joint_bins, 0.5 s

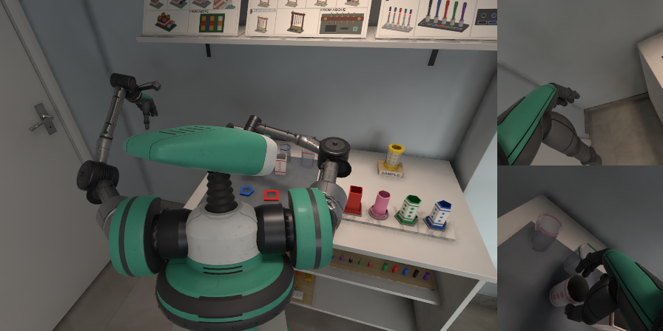R joints 113 29 -92 83 59 -81 76, 683 -101 88, -1 1 -100, 95 -32 -1, 56, tips 15 11 124, 24 82 125, 6 82 125, -10 40 66, -21 39 59. L joints 105 43 -42 73 58 -98 15, 669 328 286, 0 0 -100, -100 0 0, 96, tips 15 12 123, 21 -106 124, 4 -106 125, -13 -107 122, -28 -104 102. Torso joints 115. Base. Camera -359 -80 784, 81 2 -59, -2 -100 -5

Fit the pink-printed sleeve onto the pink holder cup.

124 128 127 129 124 131 131 146 128 129 128 128 127 128 128 126 128 128 128 128 128 128 128 128 128 128 128 128 128 128 255 128 128 128 128 128 128 128 128 128 128 128 128 128 128 128 128 128 128 128
